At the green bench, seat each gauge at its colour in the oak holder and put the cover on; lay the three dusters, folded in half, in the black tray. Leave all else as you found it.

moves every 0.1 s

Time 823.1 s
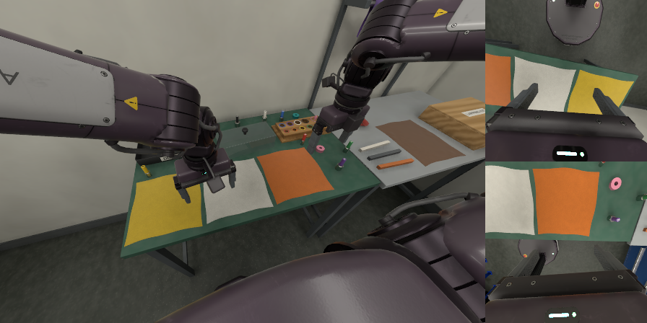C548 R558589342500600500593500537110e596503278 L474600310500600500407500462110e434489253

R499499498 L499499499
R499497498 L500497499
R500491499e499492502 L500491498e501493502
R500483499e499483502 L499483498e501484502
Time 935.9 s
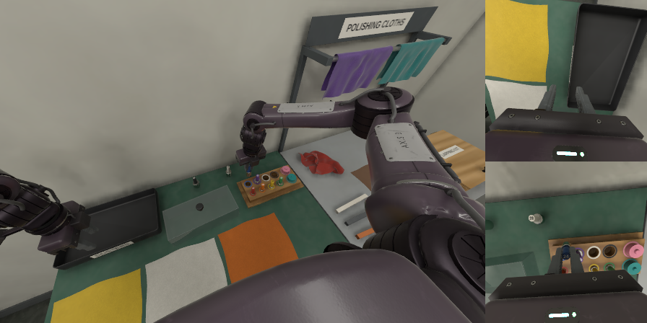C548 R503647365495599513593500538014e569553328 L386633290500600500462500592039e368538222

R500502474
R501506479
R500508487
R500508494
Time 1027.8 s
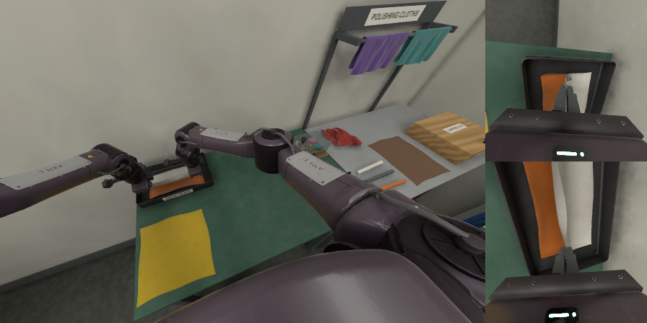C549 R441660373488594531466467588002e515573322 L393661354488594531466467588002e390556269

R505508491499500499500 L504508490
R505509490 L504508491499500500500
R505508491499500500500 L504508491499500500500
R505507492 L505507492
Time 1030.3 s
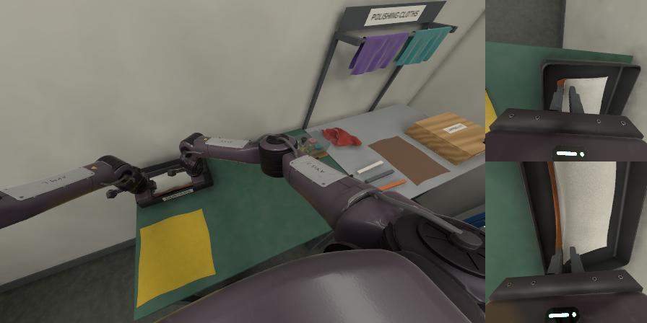C549 R444668367489595529466469589014e519578322 L395668348489595529465469589014e389559267

hold
hold
R502498498 L502498499
R502496498 L502495498
R502493497 L502492497
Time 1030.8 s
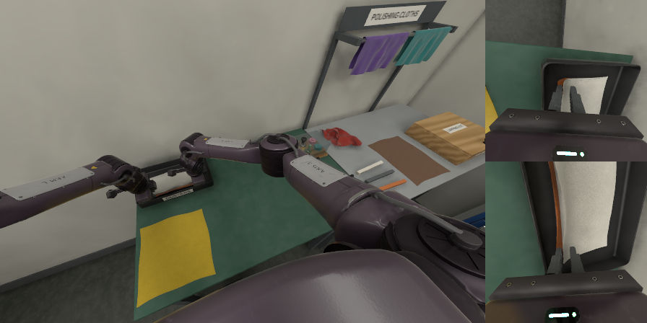C549 R444667366489595529465469589014e520578322 L396667347489595529465469589014e388559267

R502490497 L502490496
R503488496 L503489496
R503487495 L502487496
R503486494 L502485495
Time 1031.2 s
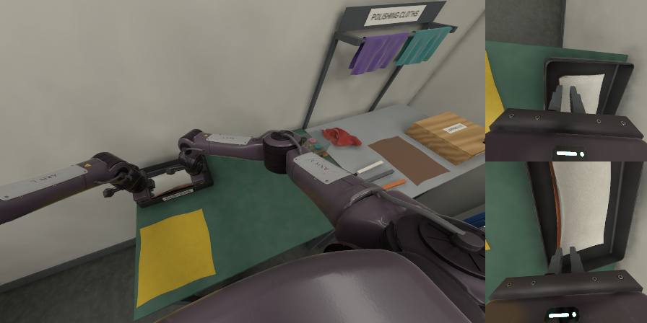C549 R445663365489595529466469589014e522576324 L396663346489595529465469589014e386556265

R504484494 L503484494
R503483495 L503484494
R503484495 L503484495
R503489496 L503488496
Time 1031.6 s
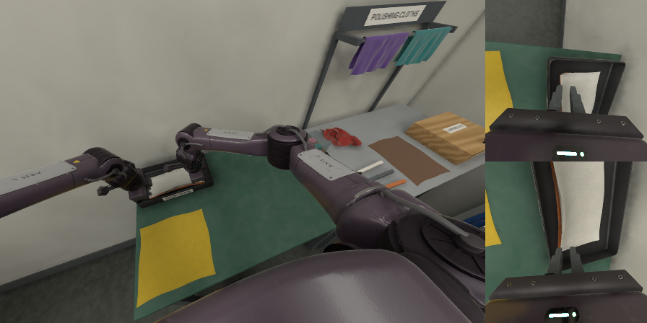C549 R445656363489595529466469589014e524574325 L397656344489595529465469589014e384552262

R502495498
hold
hold
hold
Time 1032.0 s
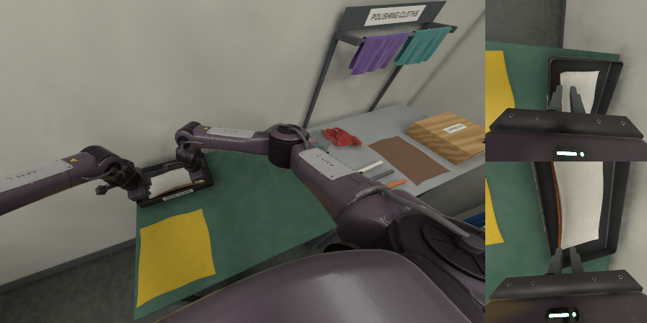C549 R446655363489595529466469589014e524573325 L397655344489595529465469589014e384551262

hold
R503499494 L502498495
R504498490499500500503 L503498490499500500503
R504498486 L503498486
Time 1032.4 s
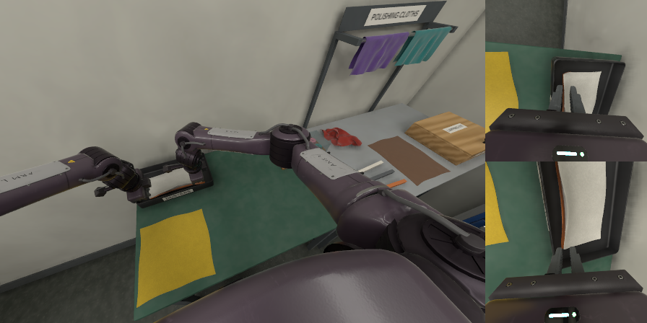C549 R446654360489595528466470589014e525574326 L398655341489595528465470589014e383551261

R504498483499500499504 L504498484499500500504
R505498479498501499500 L504497480498500499500
R506498476498501499503e501500500 L506497477498501499506
R507498473497500499500e501497501 L506498474497501499500
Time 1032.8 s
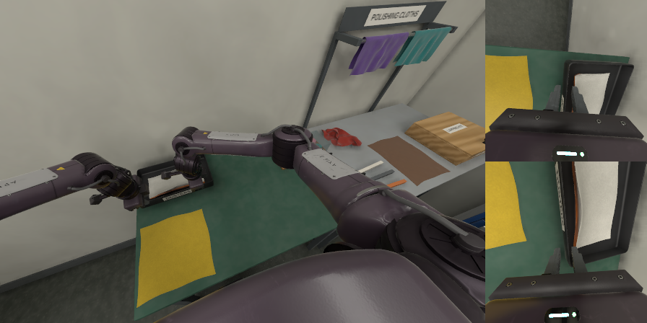C549 R448654352490596526466472590021e527574326 L399654333490596526466472590021e379550256

R507498471496500499500e499493502 L506498471497500499500
R508499469496500499500e498488503 L507499469496500499500
R508499468496500498505e497485503 L508499468496500498505
R508500468496501498500e495485502 L508500469495501498500
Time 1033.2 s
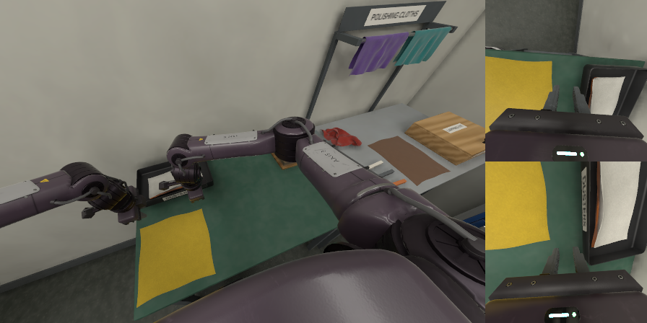C548 R451654337493598520465478591026e527569328 L402654319493598520465479591026e375549249

R508502468495501498503e493485501 L507502469495501498503
R508503468495500498500e495485501 L508503469495500498500
R508503468495500498500e493486500 L508503468495500499503
R509503468495501498500e491486499 L508504468495501499500
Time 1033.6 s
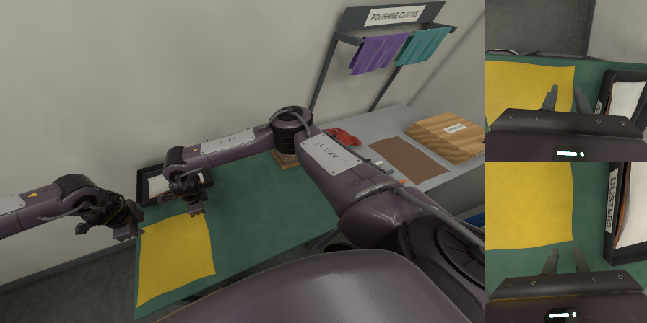C548 R454655323496599513466486593029e525563328 L405655305495599513466486593032e373549244

R509504468495501499505e494492499 L508504468495501498500
R508504468495500499500e496500499 L508504469496500498500e494507487
R508505469495500498503 L508504470496500498505e495510487
R508507471496500498500 L507507472496501499500
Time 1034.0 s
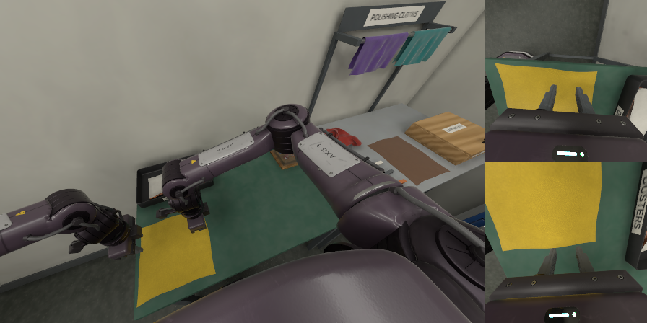C548 R457658310498600506466494594037e523562328 L407658292498600506466493594037e370551237

R507510474497500499500 L506510475496501499500
R506513480497500499500 L505514481497500499500
R504516486497500499503 L504516487498500499503
R503517492 L503516492498500499500
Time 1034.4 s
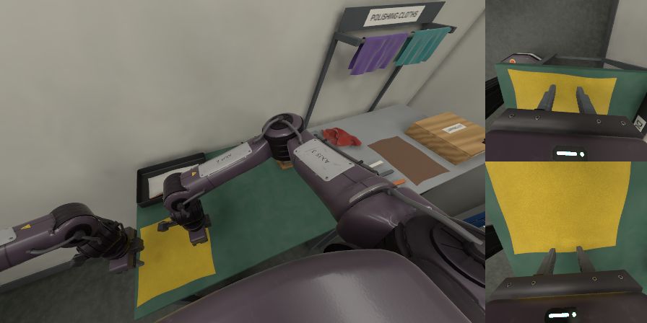C548 R458664302500600502466498594040e522567327 L409664284500600502466498594040e369554235

R502516496499501500500 L502515496
R502513498499501500500 L502513497499500500500
R502511498499500500500 L502511498499500500500
R501509498 L502508499
